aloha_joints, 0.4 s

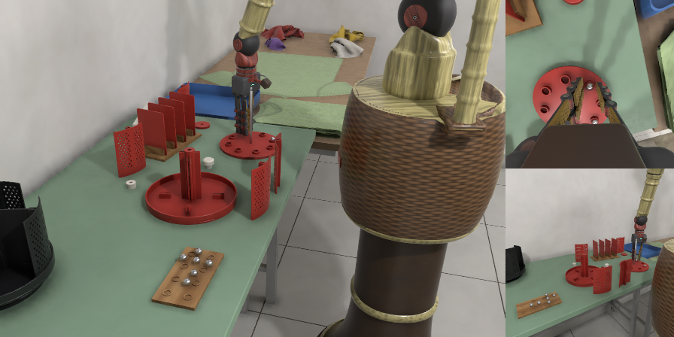R joints 38 35 39 84 1 23 -4, 470 -342 38, 0 0 -100, -56 -83 0, 28. Torso joints 394. Base. Camera 376 1228 699, 4 -89 -46, -100 -5 1
[0.664, 0.604, 0.678, 1.460, 0.011, 0.396, -0.075, 0.21, 0.394, 0.000, 0.000, 0.000]

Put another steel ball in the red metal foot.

[0.664, 0.513, 0.658, 1.514, 0.010, 0.453, -0.040, 0.21, 0.394, 0.000, 0.000, 0.000]
